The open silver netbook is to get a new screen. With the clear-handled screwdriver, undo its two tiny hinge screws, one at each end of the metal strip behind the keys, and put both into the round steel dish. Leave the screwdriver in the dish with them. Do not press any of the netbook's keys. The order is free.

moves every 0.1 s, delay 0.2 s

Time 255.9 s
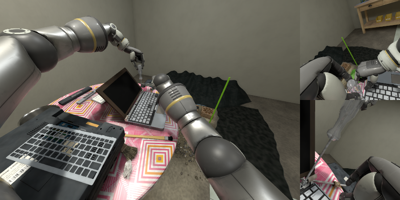C538 R503578388487590541503459591007t513525605i513553606m506537562r492534555l482533550e539559277 L485546385520593470411505455007t512475604i515449605m505462552r491464547l482465543e427512317

hold
hold
hold
Lt505478492
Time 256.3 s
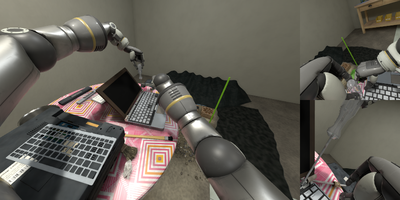C538 R503578388487590541503459591007t513525605i513553606m506537562r492534555l482533550e539559277 L485545385520593470411505455007t512475604i515449606m505462552r491464547l482465543e427512317

hold
hold
hold
hold
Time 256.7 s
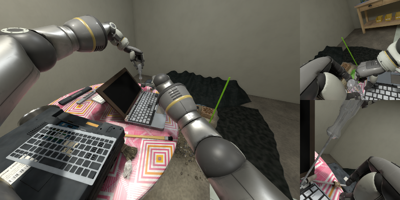C538 R503578388487590541503459591007t513525605i513553606m506537562r492534555l482533550e539559277 L485545385520593470411505455007t513475604i515449606m505462552r491464547l482465543e427512317

hold
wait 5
Lt505477491
hold
hold
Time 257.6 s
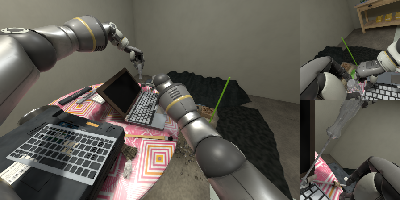C538 R503578388487590541503459591007t513525605i513553606m506537562r492534555l482533550e539559277 L485545385520593470411505455007t514475604i515449606m505462552r491464547l482465543e427512317

hold
L500499500t501481493i501519492
Lt501484495i501516494
Lt500485496i502514495
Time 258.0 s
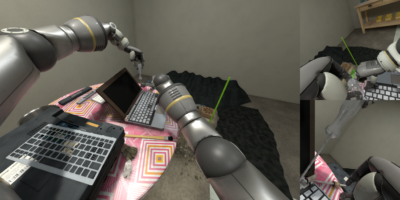C538 R503578388487590541503459591007t513525605i513553606m506537562r492534555l482533550e539559277 L485545385520593470411505455007t516475604i513449605m505462552r491464547l482465543e427512317

Lt500487496i502513496
Lt499488496i502512496
hold
Lt499489497i502512496
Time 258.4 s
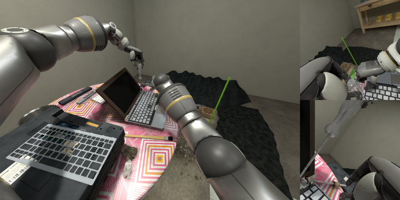C538 R503578388487590541503459591007t513525605i513553606m506537562r492534555l482533550e539559277 L485545385520593470411505455007t516475604i513448606m505462552r491464547l482465543e427512317

Lt499490497i502511496
hold
Lt499490497
hold
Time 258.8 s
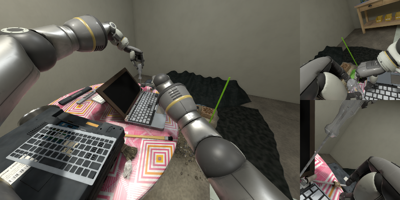C538 R503578388487590541503459591007t513525605i513553606m506537562r492534555l482533550e539559277 L485545385520593470411505455008t516476604i513449605m505462552r491464547l482465543e427512317

hold
hold
hold
hold
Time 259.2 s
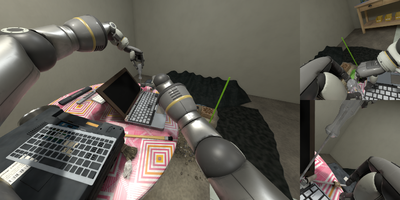C538 R503578388487590541503459591007t513525605i513553606m506537562r492534555l482533550e539559277 L485545385520593470411505455008t515476604i513449605m505462552r491464547l482465543e427512317

hold
Lt498490497i501510497
hold
hold
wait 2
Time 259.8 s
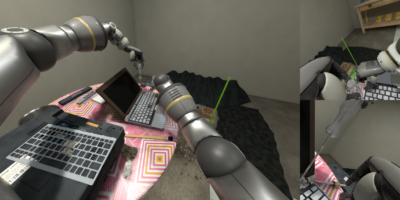C538 R503578388487590541503459591007t513525605i513553606m506537562r492534555l482533550e539559277 L485545385520593470411505455008t513476604i513448605m505462552r491464547l482465543e427512317

Lt502490498
hold
hold
Lt501490497
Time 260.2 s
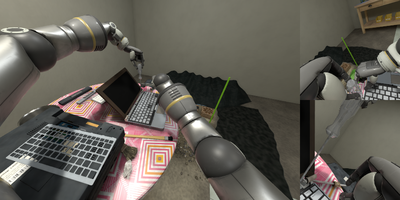C538 R503578388487590541503459591007t513525605i513553606m506537562r492534555l482533550e539559277 L485545385520593470411505455008t513476604i513448605m505462552r491464547l482465543e427512317

hold
hold
hold
hold
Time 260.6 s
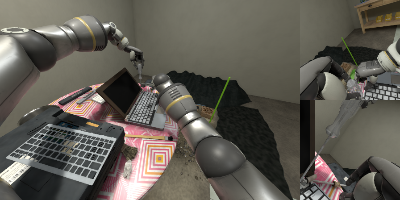C538 R503578388487590541503459591007t513525605i513553606m506537562r492534555l482533550e539559277 L485545385520593470411505455008t514476604i513448605m505462552r491464547l482465543e427512317

L500500500501499499500
L500501499503499499500
L500501500
L500501501
L501502501
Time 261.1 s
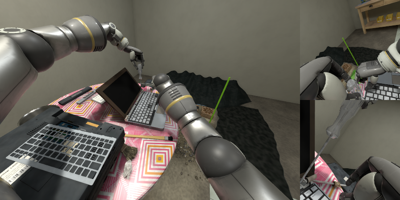C538 R503578388487590541503459591007t513525605i513553606m506537562r492534555l482533550e539559277 L485545385521594473411507454008t514476604i513448605m505462552r491464547l482465543e425512316

hold
Lt500490497
L500499500
hold
